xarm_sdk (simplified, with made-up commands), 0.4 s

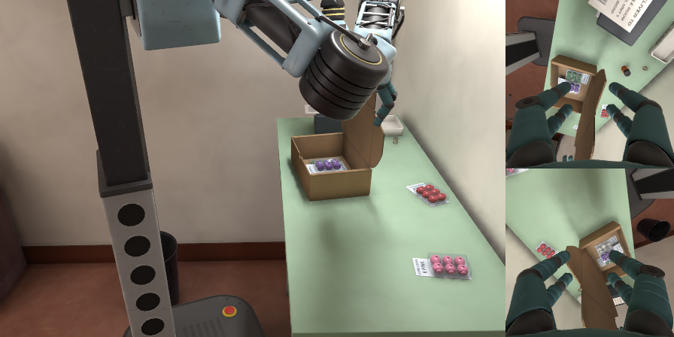R 397 -172 236, 4 17 -98, -76 65 8, 53, tips 19 -35 131, 19 34 131, -19 35 131, -19 -35 131. L 477 117 236, -4 -21 -98, 100 8 -6, 52, tips 19 34 131, 19 -34 131, -19 -34 131, -19 34 131. Base. Camera -101 -964 600, 26 84 -48, 95 -32 -4
right.set_servo_cartesian([396.8, -172.1, 235.8, 175.3, 8.9, -131.1])
right.set_gripper_position(401)
right.move_thumb(18.6, -34.6, 131.1)
right.move_index(18.6, 34.3, 130.9)
right.move_middle(-18.6, 34.8, 131.1)
right.move_ring(-18.6, -34.5, 130.8)
left.set_servo_cartesian([477.3, 116.6, 235.7, -176.6, 11.7, 95.2])
left.set_gripper_position(394)
left.move_thumb(18.6, 34.2, 131.3)
left.move_index(18.6, -33.8, 131.0)
left.move_middle(-18.6, -34.0, 130.9)
left.move_ring(-18.6, 33.7, 131.3)
base.move(0.0, 0.0, 0.0)

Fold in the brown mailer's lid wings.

right.set_servo_cartesian([436.4, -179.7, 234.5, 179.2, 13.6, -104.5])
right.set_gripper_position(405)
right.move_thumb(18.6, -34.6, 130.7)
right.move_index(18.6, 34.4, 130.9)
right.move_middle(-18.6, 34.7, 130.8)
right.move_ring(-18.6, -34.5, 131.0)
left.set_servo_cartesian([501.2, 111.0, 235.1, -180.1, 14.1, 79.2])
left.set_gripper_position(404)
left.move_thumb(18.6, 34.5, 131.3)
left.move_index(18.6, -34.6, 131.2)
left.move_middle(-18.6, -34.6, 131.2)
left.move_ring(-18.6, 34.3, 131.5)
base.move(0.1, 0.0, 0.0)
